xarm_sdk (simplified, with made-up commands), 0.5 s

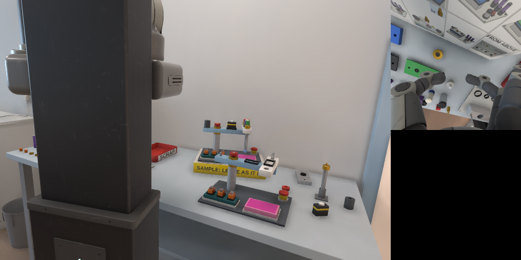R 567 440 93, 0 -4 -100, 13 -99 3, 42, tips 0 -34 158, 30 124 158, 0 31 160, -30 122 159. Base. Camera -499 -290 385, 95 22 -21, 23 -97 4
arm.set_servo_cartesian([566.6, 439.9, 93.5, 178.0, 0.5, 7.2])
arm.set_gripper_position(232)
arm.move_thumb(0.0, -33.9, 158.2)
arm.move_index(30.3, 123.9, 157.8)
arm.move_middle(0.0, 31.0, 159.7)
arm.move_ring(-30.3, 122.2, 159.3)
base.move(0.0, 0.0, 0.0)

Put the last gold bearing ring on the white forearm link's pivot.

arm.set_servo_cartesian([585.1, 497.3, 54.1, 178.4, 0.0, -13.4])
arm.move_thumb(0.0, -33.6, 158.0)
arm.move_index(30.3, 125.2, 157.3)
arm.move_middle(0.0, 31.5, 159.3)
arm.move_ring(-30.3, 125.5, 156.1)
base.move(0.2, 0.0, 0.0)
